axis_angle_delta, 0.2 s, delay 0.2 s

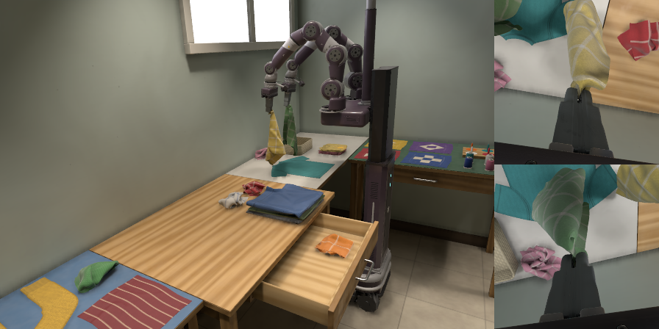R 399 36 1181, 14 10 -99, -1 100 10, 2. L 407 236 1181, 14 -4 -99, 1 100 -4, 2. Base. Camera -505 1808 1485, 54 -78 -32, -83 -55 -7

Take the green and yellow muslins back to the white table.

right position: -0.1 -0.1 0.0; rotation: 0.48 -0.80 -0.37 0.1; gripper: 0.0
left position: -0.1 -0.1 0.0; gripper: 0.0
base: 6.9 0.0 0.0
